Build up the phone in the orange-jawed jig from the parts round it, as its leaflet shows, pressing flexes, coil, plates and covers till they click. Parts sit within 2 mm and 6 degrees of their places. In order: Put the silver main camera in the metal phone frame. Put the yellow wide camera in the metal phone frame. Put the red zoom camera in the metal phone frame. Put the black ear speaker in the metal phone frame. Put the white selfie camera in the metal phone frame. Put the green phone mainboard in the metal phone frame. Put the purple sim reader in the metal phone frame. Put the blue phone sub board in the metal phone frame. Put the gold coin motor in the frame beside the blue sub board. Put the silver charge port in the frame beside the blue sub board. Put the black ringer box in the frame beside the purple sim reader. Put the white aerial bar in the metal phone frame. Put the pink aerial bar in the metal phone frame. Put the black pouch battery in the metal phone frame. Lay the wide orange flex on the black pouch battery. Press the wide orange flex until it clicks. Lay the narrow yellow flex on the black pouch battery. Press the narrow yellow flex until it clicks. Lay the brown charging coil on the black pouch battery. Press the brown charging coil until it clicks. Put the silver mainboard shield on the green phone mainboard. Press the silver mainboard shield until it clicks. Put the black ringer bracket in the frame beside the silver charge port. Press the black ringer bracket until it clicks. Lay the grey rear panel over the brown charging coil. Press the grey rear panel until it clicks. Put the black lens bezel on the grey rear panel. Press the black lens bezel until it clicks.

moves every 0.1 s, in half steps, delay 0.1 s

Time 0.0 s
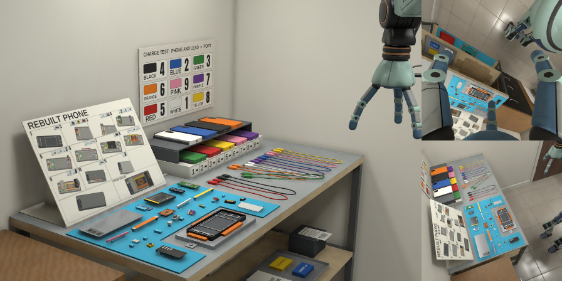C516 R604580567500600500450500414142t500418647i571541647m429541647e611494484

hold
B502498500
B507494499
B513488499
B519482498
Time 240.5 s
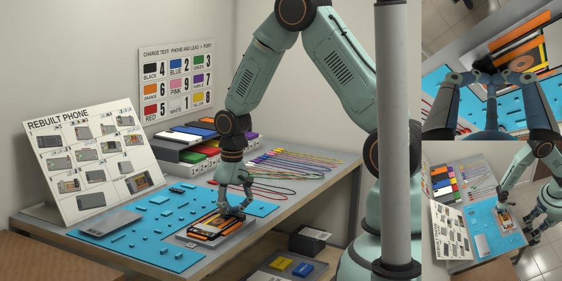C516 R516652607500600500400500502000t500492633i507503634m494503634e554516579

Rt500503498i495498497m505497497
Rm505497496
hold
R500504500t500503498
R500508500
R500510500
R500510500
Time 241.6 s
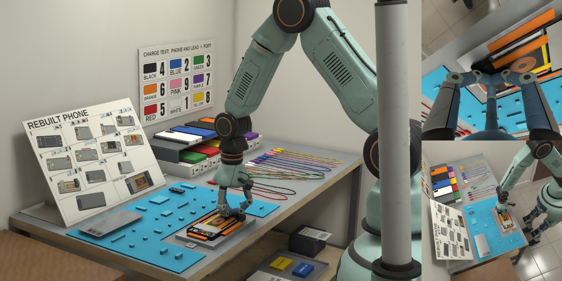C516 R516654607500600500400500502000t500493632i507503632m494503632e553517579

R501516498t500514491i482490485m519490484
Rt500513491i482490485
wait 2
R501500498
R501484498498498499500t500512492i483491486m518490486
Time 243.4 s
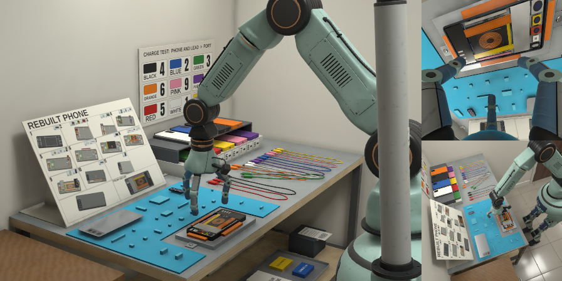C516 R495644605502600503404503474102t500441647i551529647m449529646e547519574

R450500497503482497500
R451502495501480498500
R453500496501480498500
R451500495501480498500
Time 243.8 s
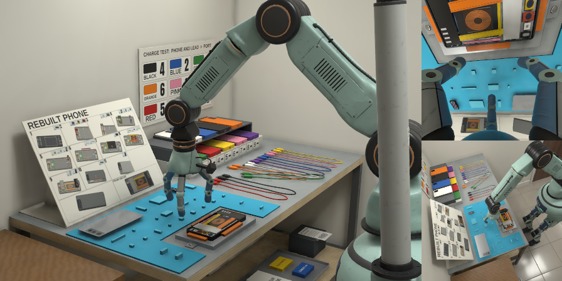C516 R484644604504600505409506460102t500441647i551529647m449529646e541524573

R451500495503480497500
R453500496503482497500
R451502495501482498500
R452500498501480498500
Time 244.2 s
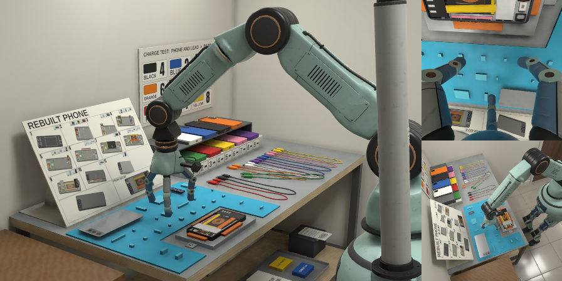C516 R473644603505600507416508447102t500441647i551529647m449529646e535530573

R450500497503480497500
R451500495503482497500
R451502495501482498500
R453500496501482498500
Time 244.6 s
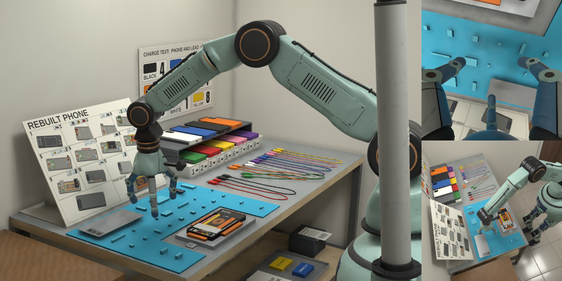C516 R462644602506599509425511435102t500441647i551529647m449529646e529537572

R453500496500482497500
R451500495500484497500
R451502495503486497500
R454502495503486497500
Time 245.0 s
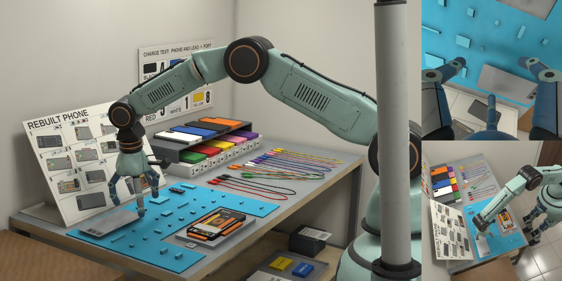C516 R452644601508599511434513426102t500441647i551529647m449529646e523547571

R459502496501486498500
R463502497500488500500
R470508498501490498500
R477512499501490498500
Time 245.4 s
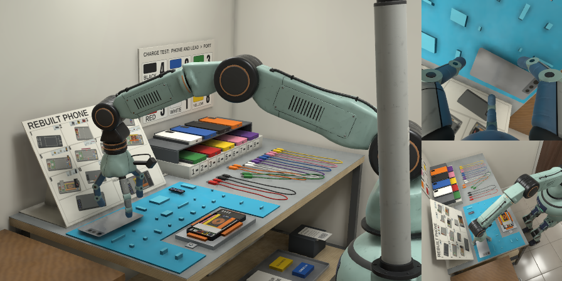C516 R443645600508599512441515421102t500441647i551529647m449529646e518557570

R487516500500492500500
R497514500500494500500
R500508500
hold
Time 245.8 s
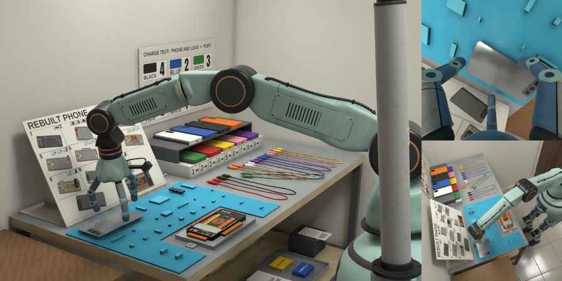C516 R442647600508599513445515418102t500441647i551529647m449529646e517561570

hold
hold
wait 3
R500512500
R500522500
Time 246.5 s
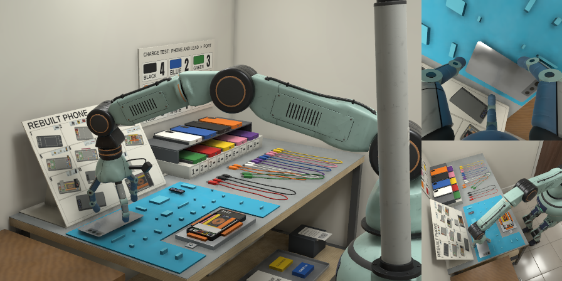C516 R442648600508599513445515418102t500441647i551529647m449529646e517561570

R500524500
R500520500500498500500
R500516500
R500512500
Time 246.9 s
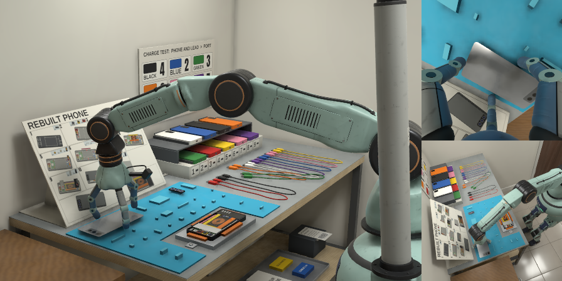C516 R442653600508599513446515417102t500441647i551529647m449529646e516563570

hold
hold
Rt500508500i496498500m505497500
hold
Ri496498500m505497500
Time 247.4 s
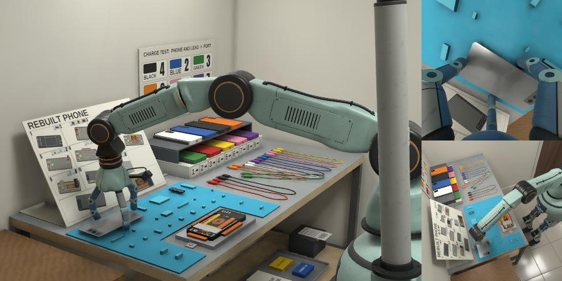C516 R442653600508599513446515417095t500447647i550529647m452527646e516564570

Rt500501500i496498500m504498500
Ri496498500
Ri495498500m501500500
Rt500499500i496498500m504498500
Ri496498500m505497500
Ri496498500
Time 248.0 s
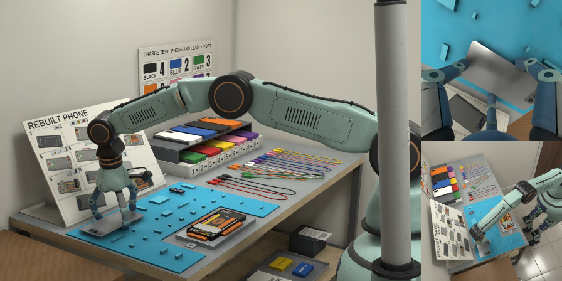C516 R442654600508599513446515417090t500447647i548527646m455525647e516564570

hold
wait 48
R502482501
R507464501
R531460501
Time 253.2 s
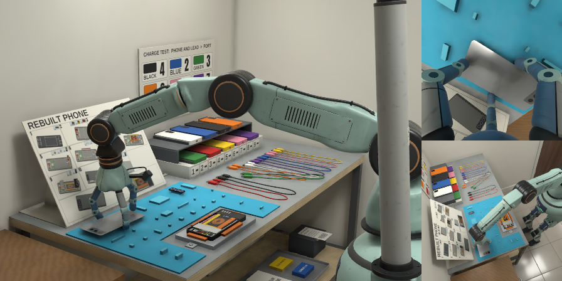C516 R442651600508599513446515417090t500447647i548526646m455524647e517560570

R561470497
R585480497
R599492496
R603498497
